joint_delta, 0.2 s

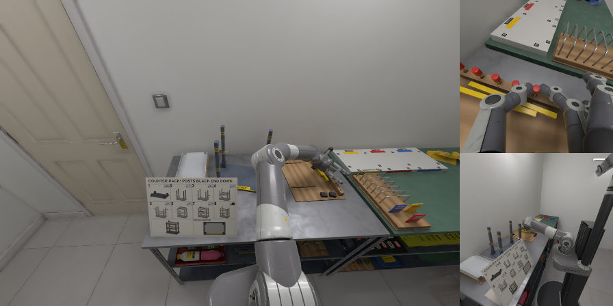R joints 11 73 -56 72 13 22 131, 587 -657 86, 4 -79 -61, -99 -10 7, 9, tips 0 -18 175, 30 97 175, 0 14 177, -30 108 170. Torso joints 786. Base. Camera 24 137 806, 75 -17 -64, -22 -97 0

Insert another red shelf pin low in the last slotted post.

R499483498502495512487491t500520491i500498502m500468483r500500500 B500500500
